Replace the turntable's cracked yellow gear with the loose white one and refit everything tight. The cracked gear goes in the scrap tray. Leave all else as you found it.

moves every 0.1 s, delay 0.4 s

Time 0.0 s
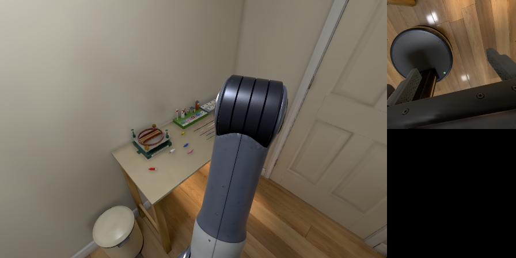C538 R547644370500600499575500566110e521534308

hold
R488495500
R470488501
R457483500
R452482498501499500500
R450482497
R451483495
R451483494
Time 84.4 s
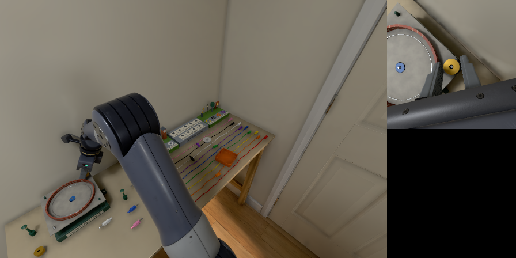C538 R391642360454589493484500599031e469546314

R501498501499534500500
R501499501499534501500
R501500501500534500500
R502500501500536500500
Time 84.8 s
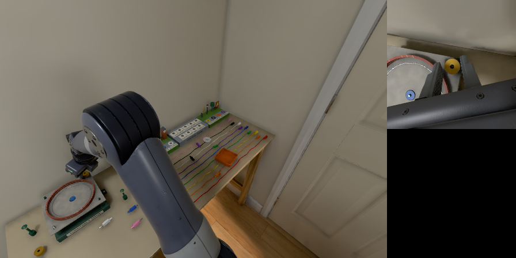C538 R391640360458588520541500591031e471541306

R502500501500541500500
R502501501499545500500
R502502501500549500500
R503502500500551500483
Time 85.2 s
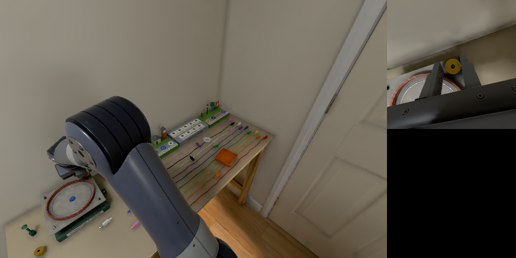C538 R391640361473588538581500559031e468541302

R502501499500536501500
hold
R500499500500502501500
R500499500500498501500
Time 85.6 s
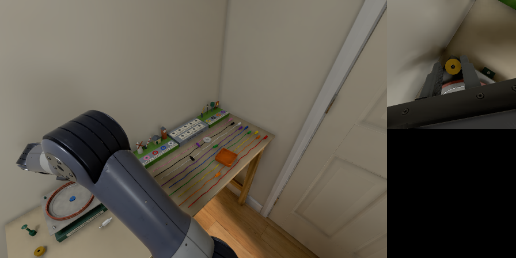C538 R392641361504588547600499493031e458547301

R499499501500481501500
R498500501500459501500
R498500501500449501500
R498500500500450501500
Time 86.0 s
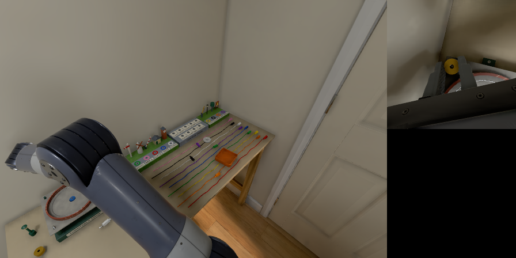C538 R392641361515588545595499470023e452552302

R498499500500455500500
R498499500501461500500
R499499500501465501500
R499499500501466501500
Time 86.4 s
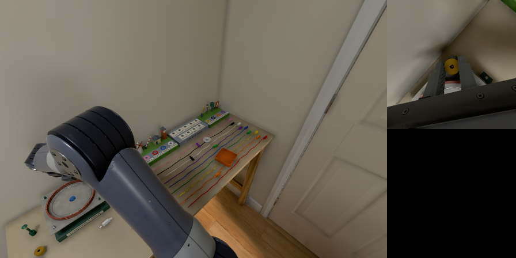C538 R391641361487589545596500528023e460545301

R499499500501466501500
R499499500501466501500
R500500500501466501500
R500500499501462501500
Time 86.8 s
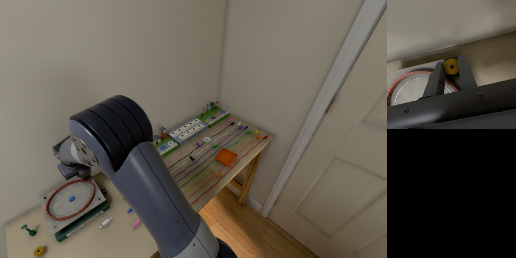C538 R391641361465589530565500576023e468541303

R500500499501457500500
R501500499501463501510
R501500499501482501508
hold
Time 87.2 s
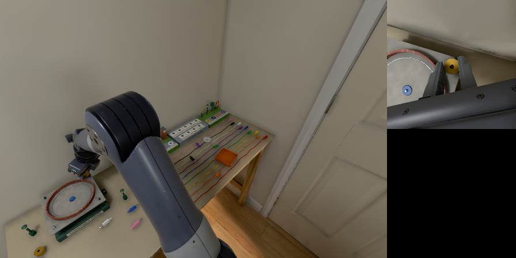C538 R391641360454589508518501598023e471542308

hold
R501498501500509500500
R501498501500527500500
R501497500500540500500
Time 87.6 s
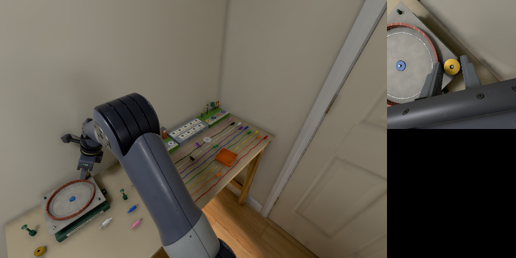C538 R391642359455588488476500597031e469546315

R501496500500540501500
R500497500500537501500
R501498501500534500500
R501498502500533500500
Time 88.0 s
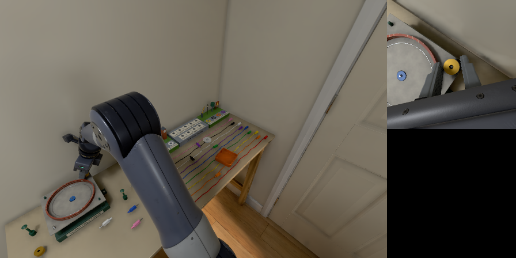C538 R391641360454589501503500600031e470544312

R501499501499534500500
R501499501499534500500
R502500501500537500500
R502501501500541500500
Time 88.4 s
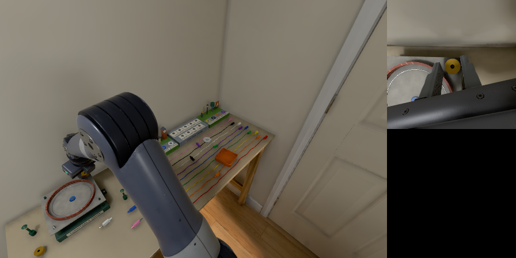C538 R391640360461588526555499584031e471541305

R502502501500546500500
R503502501500551501500
R503501500500550501482
R502500499500532500500
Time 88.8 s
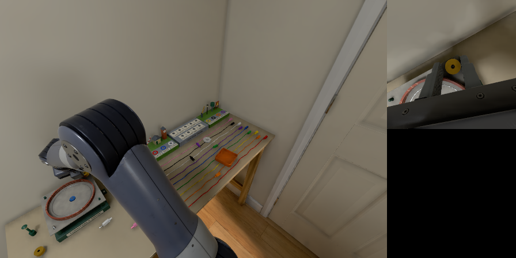C538 R391640361480589542590499544031e466542301

hold
hold
R500500500500496501500
R499500501500476501500
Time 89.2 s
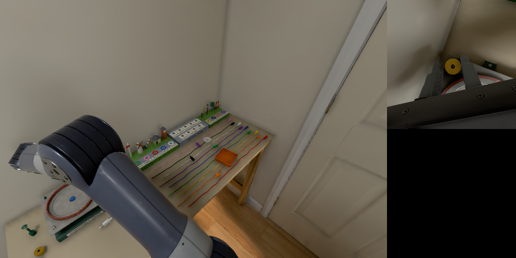C538 R392641361512588545597500475028e455550302

R498500501500455501500
R498500500500449501500
R498500500500451500500
R498500500500456500500
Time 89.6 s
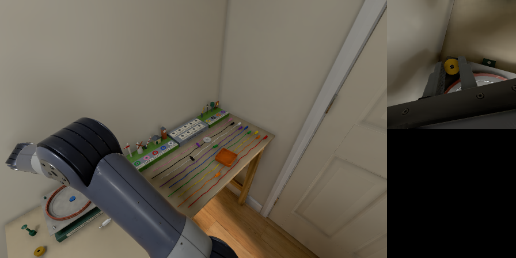C538 R392641361512588546597499476024e453552302

R499499500501462500500
R499499500501466501500
R499499500501466501500
R499500500501467500500
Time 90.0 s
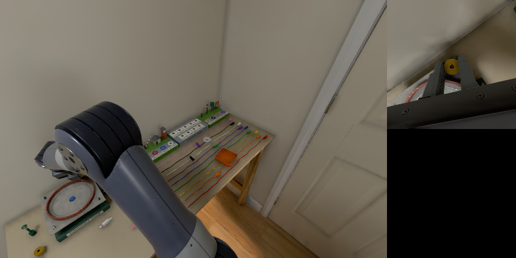C538 R391641361478589541588500548024e464543301

R500500499500467500500
R500500499500465500500
R500499499500461501500
R501498498500457501500
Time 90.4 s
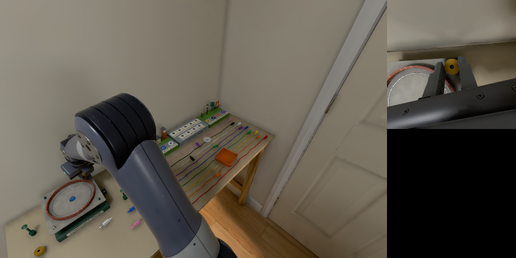C538 R391641360460588524552500585024e470541304

R501497499501467501500
R501498499501484501500
hold
R501499500500500500500
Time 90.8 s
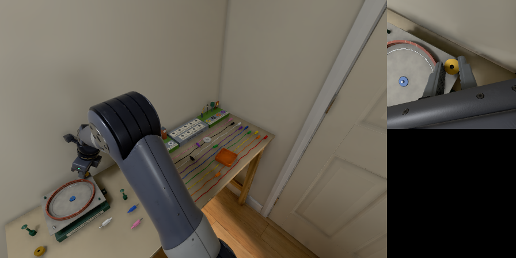C538 R391641360453589499498501600024e471543311

hold
hold
R501492500
R502482500
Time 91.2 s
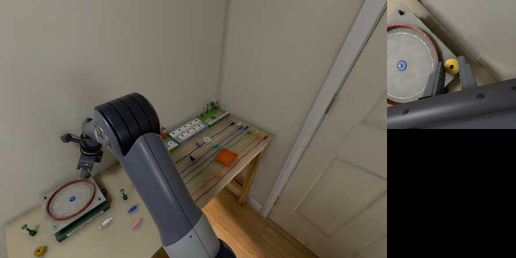C538 R391641359454588489476500597024e469546315

R510483501
R523493502
R533506503
R539516504
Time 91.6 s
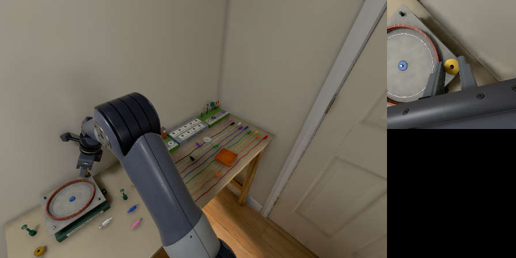C538 R391639360454588489476500597024e470546315

R539524505
R538530505
R528531503
R516532501
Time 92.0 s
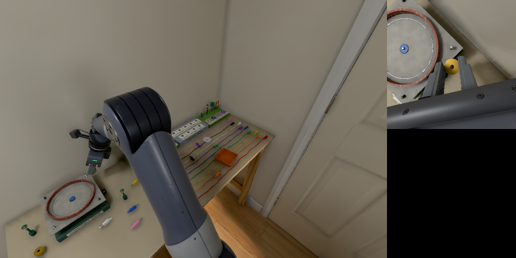C538 R401638361454588489476500597024e475542313

R506526501
R502518500500500499510
R501509499
R501503499
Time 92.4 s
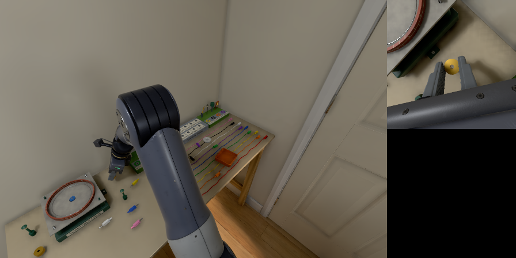C538 R415651362454588488476500597024e479543317

hold
hold
R500499500
hold
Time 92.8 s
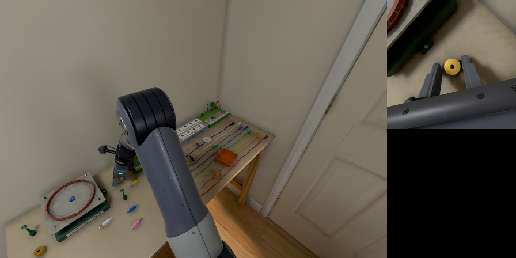C538 R416658362455588488476501597034e477546321

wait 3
R501485500501502500500
R499470499501506498484
R494460493501513494500
R487458486501520491500
R479464477500523489500
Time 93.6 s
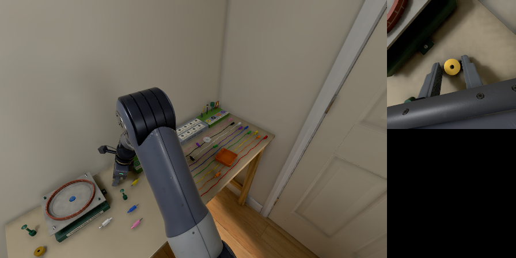C538 R416658362455589488476501597034e477546321

R472474470499524489500
R468483465498524489500
R467489463497524490500
R467495463496524490500
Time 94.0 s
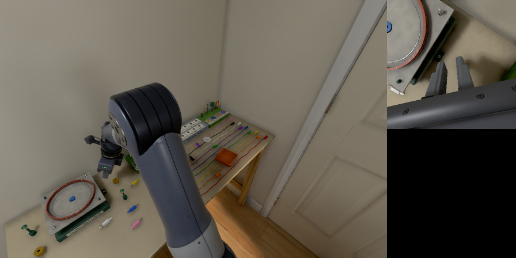C538 R412641358463593500499500600018e480538309

R466498461495524490500
R466501461494524491500
R468503463493523492500
R473504468494520493500
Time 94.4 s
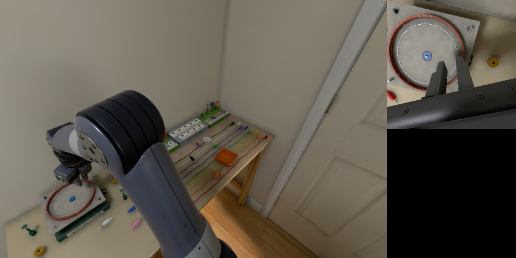C538 R398634343480598508534500594018e474538299

R479504475495515495500
R489502486497508498500
hold
hold
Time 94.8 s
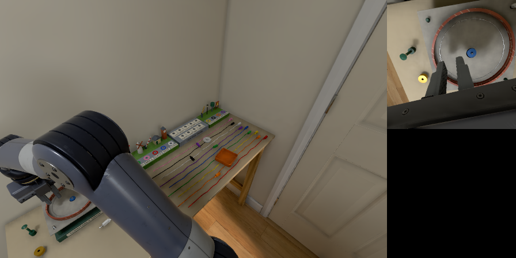C538 R383635327497600503565500576018e460544296

hold
R500508501
R500517501499501500500
R501520501
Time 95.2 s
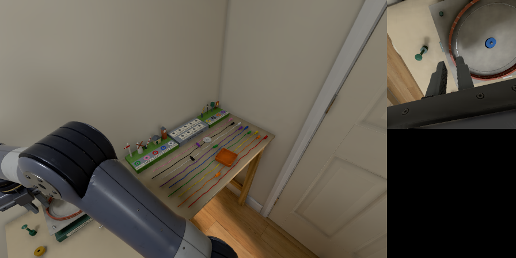C538 R378636322500600500572500569018e454549296

R501517501
R501509500
hold
hold
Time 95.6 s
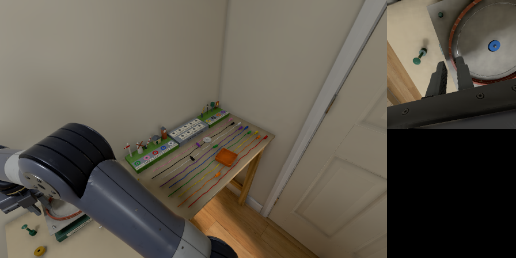C538 R378641322500600499573500569018e452550296

R501499501501500500482
hold
R501499500
hold
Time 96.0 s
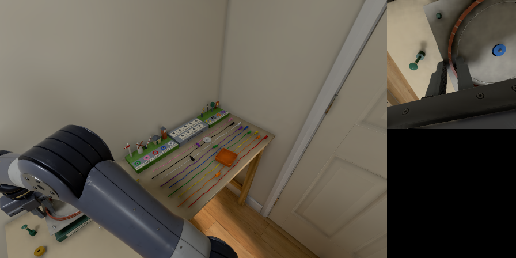C538 R378644322500600499573500569018e451551297

hold
hold
hold
R501497500
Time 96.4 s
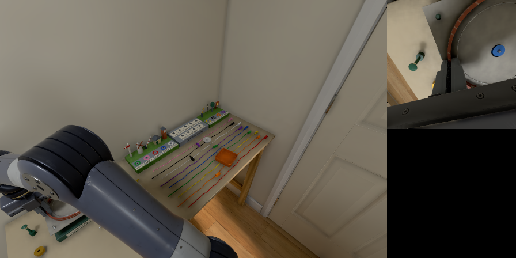C538 R378644323501600500573499569004e451551297

R501495500
R501492500
R501490500
R501489500
R501489500
R501487500
R501486500500500500500
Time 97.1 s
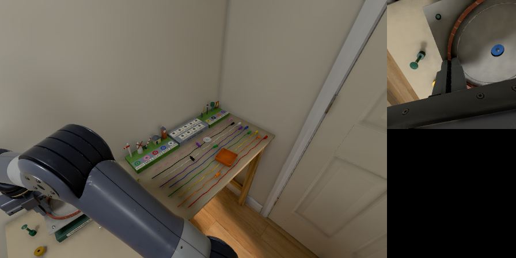C538 R378642323500600500573500569004e451551297

R501491500
R502496500
hold
hold
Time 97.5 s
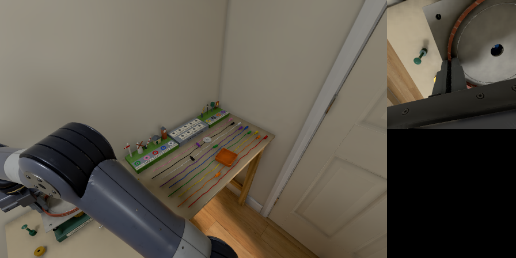C538 R378638323500600500573500569004e453550296

R509492492
R519486484
R528489475
R534496469
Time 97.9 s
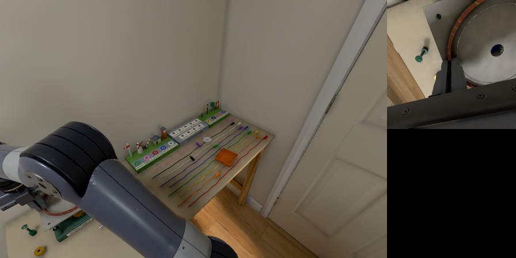C538 R378636323500600500573500569004e453549296

R537502467
R537505467
R536507467500499499500
R536509468
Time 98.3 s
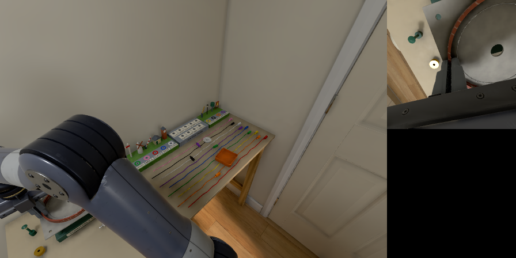C538 R387633314500600500573500569004e460543292

R536511468
R536512468
R535514468
R534517469
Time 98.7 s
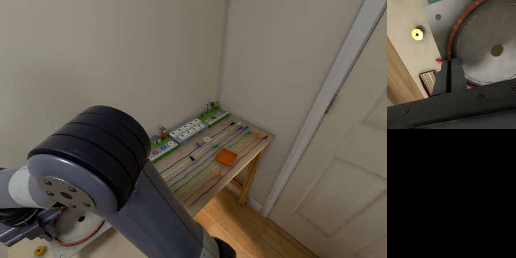C538 R402636299500600500572500569004e473536285

R531520473
R526524477
R515528487
R506529496
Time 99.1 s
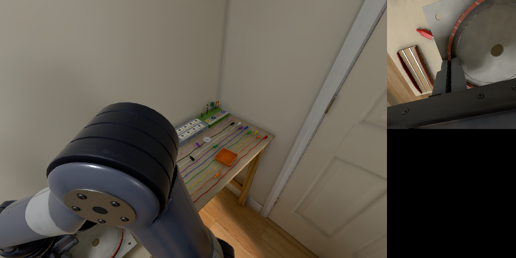C538 R417642285500600500572500569004e483532280

R501523500
R501515501500500500516
R501507501
hold
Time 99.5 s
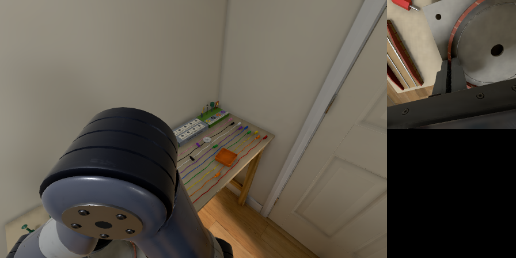C538 R426654277500600500572500569004e483531277

hold
hold
hold
R500487500
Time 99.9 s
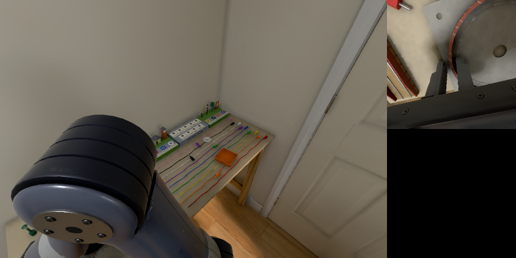C538 R426660277500600500572500569020e477533277

R499475502500500500508
R496472509
R491476518
R483479529
R477482539
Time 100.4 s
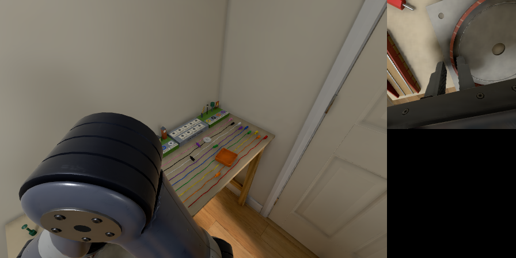C538 R426656277500600500572500569020e479533277

R475486543
R474488544
R474488545
R474489544
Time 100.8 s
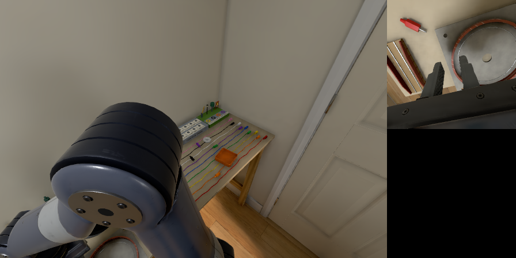C538 R420646287500600500572500569028e484531279

R474490545
R475491544
R474490544
R475491541
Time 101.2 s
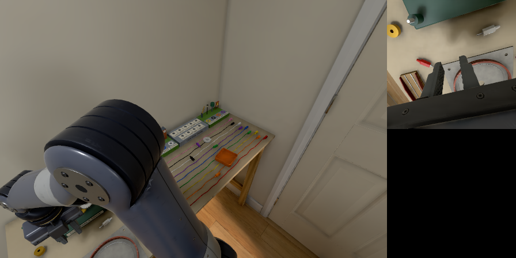C538 R409640306501600500572500569028e477534285

R480493535
R485495527
R492497515
hold
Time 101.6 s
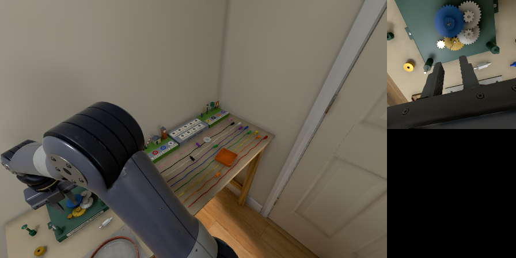C538 R397636325501600500572500569028e468539294

hold
R501499499500501501500
R501499500
R502499500500503500500
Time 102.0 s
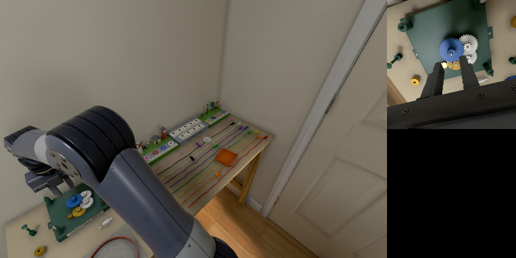C538 R392635335501600500572500569028e461545300

R501501500500518500500
R500504500500535500500
R500508500500544500500
R501511500500542500500
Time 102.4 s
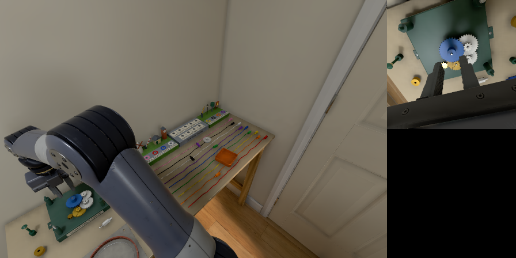C538 R392634335500600500573500568028e462544300

R501516500500532500500
R501519500500519500500
R501519500500510501500
R501516500500503501472
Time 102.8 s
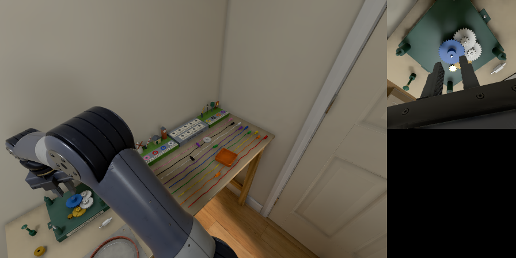C538 R391637335500600500597500522028e461545300

R501510500
hold
hold
hold
